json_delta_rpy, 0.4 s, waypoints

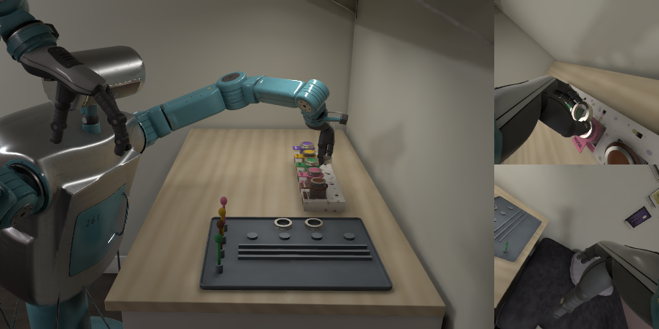R 444 -314 360, 0 0 -100, 100 0 0, 96, tips 15 -12 123, 21 106 124, 4 106 125. L 668 402 116, 1 0 -100, -4 -100 0, 39, tips 15 -20 124, 24 -74 125, 6 -74 125. Base. Camera 880 -840 566, -32 88 -36, 94 34 0

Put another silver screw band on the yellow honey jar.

{"right": {"position": {"x": 0.5, "y": 0.0, "z": -0.4}}, "left": {"position": {"x": -51.7, "y": 102.6, "z": -0.4}, "rotation": {"roll": 0.0, "pitch": 0.5, "yaw": 20.3}, "grip": 0.26, "thumb": {"thumb_x": 1.4, "thumb_y": -19.0, "thumb_z": -4.0}, "index": {"index_x": -1.2, "index_y": 10.2, "index_z": -1.9}, "middle": {"middle_x": -0.3, "middle_y": 10.1, "middle_z": -3.3}}, "base": {"forward": 0.0, "left": -0.1, "turn_left": 0.0}}
